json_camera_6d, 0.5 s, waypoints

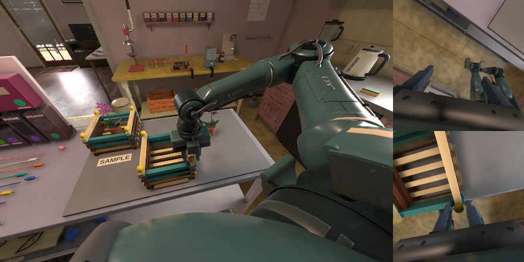R -18 92 451, 0 73 69, 97 -15 16, 34. L -445 265 191, 0 74 68, 86 -35 38, 110. Base. Head -31 43. Camera 514, 0 -73 -68
{"right": {"position": [-0.018, 0.092, 0.451], "rotation": [-0.224, -0.668, 0.710, 0.974, -0.155, 0.163], "gripper": 0.034}, "left": {"position": [-0.445, 0.265, 0.191], "rotation": [-0.517, -0.578, 0.632, 0.856, -0.352, 0.378], "gripper": 0.110}, "base": [0.000, 0.000, 0.000], "head": [-0.548, 0.750]}

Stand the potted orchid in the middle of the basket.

{"right": {"position": [-0.006, 0.018, 0.498], "rotation": [0.273, -0.812, 0.515, 0.959, 0.189, -0.209], "gripper": 0.082}, "left": {"position": [-0.445, 0.265, 0.191], "rotation": [-0.517, -0.578, 0.632, 0.856, -0.351, 0.379], "gripper": 0.110}, "base": [0.000, 0.000, 0.000], "head": [-0.550, 0.750]}
